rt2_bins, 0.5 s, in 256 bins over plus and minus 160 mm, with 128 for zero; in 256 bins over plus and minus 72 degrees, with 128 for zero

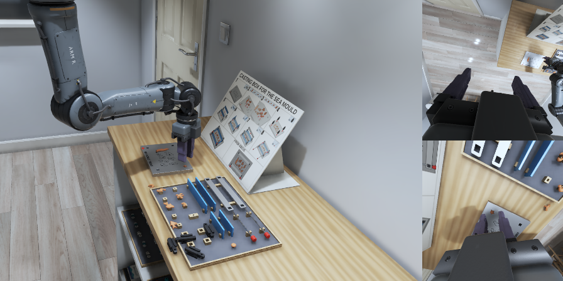R 409 -119 57, 1 -2 -100, -82 -57 0, 27. L 440 374 555, 0 0 -100, 0 -100 0, 94. Base. Camera -6 -1152 665, 39 81 -44, 91 -40 8

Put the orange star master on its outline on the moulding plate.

0 129 128 126 129 129 113 181 128 128 128 128 128 128 0 128 128 128
